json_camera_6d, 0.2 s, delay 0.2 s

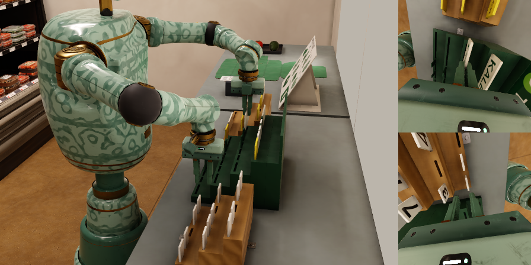R 12 133 1360, 1 92 39, -98 -7 19, 24. L 169 -74 1674, 1 92 40, 98 7 -19, 4. Base. Camera 778, -1 -92 -39
{"right": {"position": [0.012, 0.133, 1.360], "rotation": [-0.200, 0.383, -0.902, -0.980, -0.067, 0.189], "gripper": 0.024}, "left": {"position": [0.169, -0.074, 1.674], "rotation": [0.204, -0.393, 0.896, 0.979, 0.072, -0.192], "gripper": 0.004}, "base": [0.000, 0.000, 0.000]}

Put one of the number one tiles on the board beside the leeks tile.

{"right": {"position": [-0.002, 0.164, 1.361], "rotation": [-0.201, 0.390, -0.898, -0.979, -0.067, 0.191], "gripper": 0.024}, "left": {"position": [0.169, -0.054, 1.663], "rotation": [0.205, -0.390, 0.898, 0.979, 0.069, -0.193], "gripper": 0.000}, "base": [0.000, 0.000, 0.000]}
